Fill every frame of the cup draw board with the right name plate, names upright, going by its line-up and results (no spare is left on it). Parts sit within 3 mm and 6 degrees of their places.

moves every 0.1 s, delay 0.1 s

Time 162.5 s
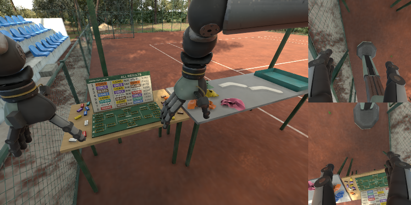C534 R527570332500600501402500482126t500425645i523574647m500574647r477574647e589490288 L430574308500600499598500518126t500576645i523426647m500426647r477426647e391492243 E490534

B557510486
B557510486
B558510486
B559511486
B558511486
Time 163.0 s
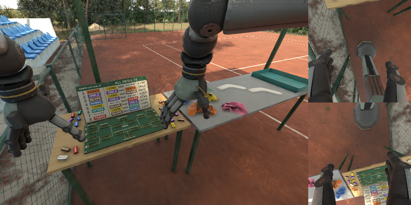C534 R527570332500600501402500482126t500425645i523574647m500574647r477574647e590490285 L430574308500600499598500518126t500576645i523426647m500426647r477426647e392492240 E490534

B560511485
B560510485
B560510486
B560511486
B560511485
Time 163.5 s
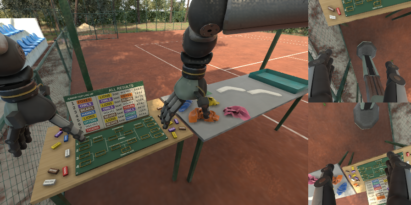C535 R527571332500600500402500482126t500425645i523574647m500574647r477574647e589490287 L430574308500600499598500518126t500576645i523426647m500426647r477426647e391492243 E490534

B559511485
B559510486
B559510486
B559510486
B559511486
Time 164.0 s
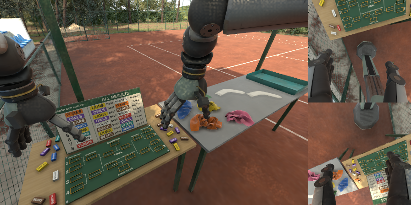C534 R527570332500600501402500482126t500425645i523574647m500574647r477574647e589490288 L430574308500600500598500518126t500576645i523426647m500426647r477426647e391492243 E490534

B556510487
B556510487
B554510487
B553510487
B553510487
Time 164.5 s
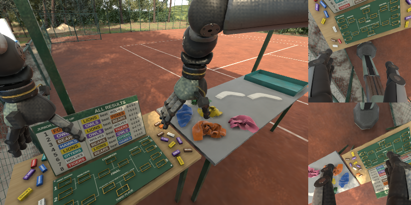C535 R527571332500600500402500482126t500425645i523574647m500574647r477574647e590490285 L430574308500600499598500518126t500576645i523426647m500426647r477426647e392492239 E490534

B550509488
B550509488
B548508488
B546508489
B545508489
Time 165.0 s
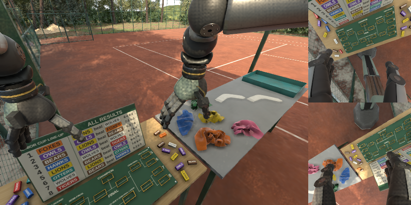C535 R527571332500600500402500482126t500425645i523574647m500574647r477574647e590490285 L430574308500600499598500518126t500576645i523426647m500426647r477426647e392492239 E490534

B543508490
B542508490
B540508490
B538507491
B535506492
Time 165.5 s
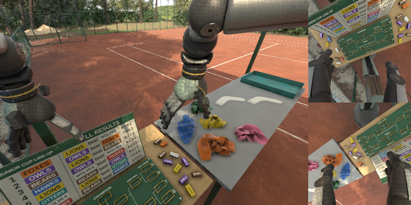C535 R527570332500600501402500482126t500425645i523574647m500574647r477574647e590490286 L430574308500600499598500518126t500576645i523426647m500426647r477426647e392492240 E490534

B533506492
B532506492
B529505493
B526505494
B524505494
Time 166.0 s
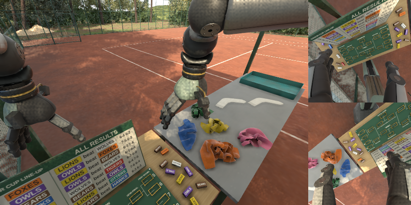C535 R527570332500600500402500482126t500425645i523574647m500574647r477574647e589490286 L430574308500600499598500518126t500576645i523426647m500426647r477426647e391492241 E490534

B523504494
B520504495
B518503496
B515503496
B512502497
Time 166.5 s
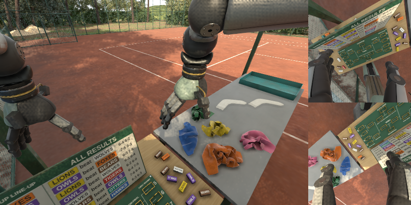C535 R527570332500600500402500482126t500425645i523574647m500574647r477574647e589490286 L430574308500600499598500518126t500576645i523426647m500426647r477426647e391492241 E490534

B509502498
B507501499
B505501499
hold
hold
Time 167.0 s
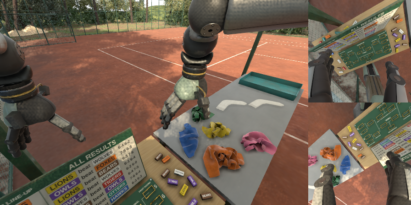C535 R527570332500600501402500482126t500425645i523574647m500574647r477574647e589490287 L430574308500600499598500518126t500576645i523426647m500426647r477426647e391492242 E490534

hold
hold
E512511
E539534
E571561
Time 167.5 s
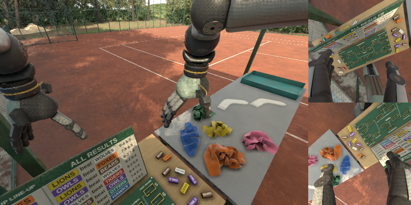C537 R532569331500600501401500487126t500425645i523574647m500574647r477574647e592489283 L434573312500600499599500513126t500576645i523426647m500426647r477426647e392491249 E493537

E594581
E599586
E582571
E551544
hold
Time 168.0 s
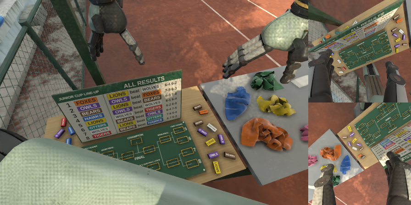C559 R574561313500600500405500531126t500425645i523574647m500574647r477574647e608480244 L478564338500600499595500469126t500576645i523426647m500426647r477426647e413482299 E518559

hold
hold
hold
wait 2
R501515493500499500500t500502500i500498500m500498500r500498500 L499508508500491500500t500497500i500503500m500503500r500503500
R503533487500497500500t500506500i500494500m500494500r500494500 L498517518500481500500t500494500i500506500m500506500r500506500
